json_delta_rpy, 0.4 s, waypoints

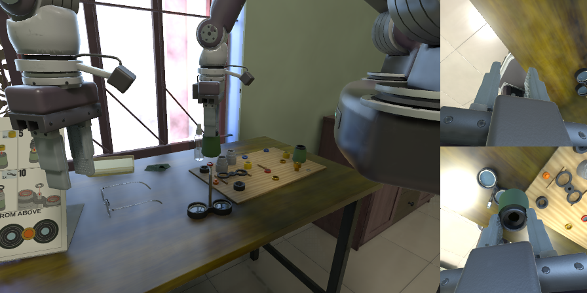R 442 -62 211, 0 -1 -100, 33 -95 0, 36. L 466 293 226, 0 0 -100, 25 -97 0, 36. Base. Camera 133 481 382, 44 -84 -33, -88 -47 3

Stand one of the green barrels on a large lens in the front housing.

{"right": {"position": {"x": 0.3, "y": 70.4, "z": -23.1}, "rotation": {"roll": 0.3, "pitch": 0.0, "yaw": -0.1}, "grip": 0.00}, "left": {"position": {"x": 0.1, "y": 0.0, "z": -0.1}, "rotation": {"roll": 0.0, "pitch": 0.0, "yaw": -0.6}}, "base": {"forward": -0.2, "left": 0.2, "turn_left": 0.0}}
